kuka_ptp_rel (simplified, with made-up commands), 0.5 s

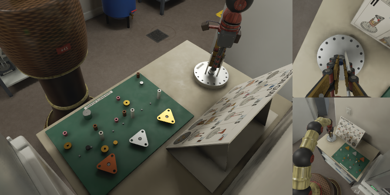R joints -34 57 23 51 0 48 1, 658 429 73, -1 0 -100, 55 -84 0, 9. Torso joints 411. Base. Camera 935 -236 666, -45 44 -78, 68 73 2

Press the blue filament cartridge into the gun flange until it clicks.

PTP_REL {A1 -0.08, A2 0.45, A3 0.00, A4 -0.26, A5 0.00, A6 -0.18, A7 0.08}
GRIP(0.0)
